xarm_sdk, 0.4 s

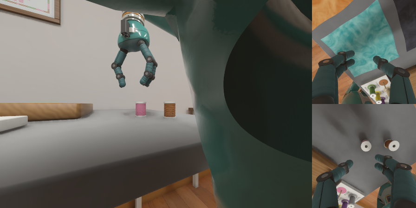R 399 -207 101, -1 0 -100, -87 -49 1, 51, tips 0 -35 146, 12 34 146, -12 33 146. L 549 456 121, 1 -1 -100, 63 -77 1, 43, tips 0 31 145, 12 -30 146, -12 -30 147. Base. Head -43 0. Camera 150 -61 38, 74 -68 0, -68 -74 0
right.set_servo_cartesian([398.8, -207.0, 100.8, 179.7, 0.3, -60.5])
right.set_gripper_position(346)
right.move_thumb(0.0, -34.9, 145.5)
right.move_index(11.5, 33.7, 146.4)
right.move_middle(-11.5, 33.4, 146.4)
left.set_servo_cartesian([548.8, 456.2, 121.3, 179.4, -0.1, 39.2])
left.set_gripper_position(292)
left.move_thumb(0.0, 30.6, 145.3)
left.move_index(11.5, -29.9, 146.5)
left.move_middle(-11.5, -29.8, 146.7)
base.move(0.0, 0.0, 0.0)
head.move(-42.6, 0.0)

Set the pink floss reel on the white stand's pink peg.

right.set_servo_cartesian([405.3, -235.4, 88.9, 179.6, -0.1, -60.5])
right.set_gripper_position(348)
right.move_thumb(0.0, -35.2, 145.5)
right.move_index(11.5, 33.6, 146.4)
right.move_middle(-11.5, 33.7, 146.4)
left.set_servo_cartesian([548.8, 456.2, 121.3, 179.5, -0.1, 39.2])
left.set_gripper_position(295)
left.move_thumb(0.0, 30.5, 145.3)
left.move_index(11.5, -30.0, 146.4)
left.move_middle(-11.5, -29.9, 146.6)
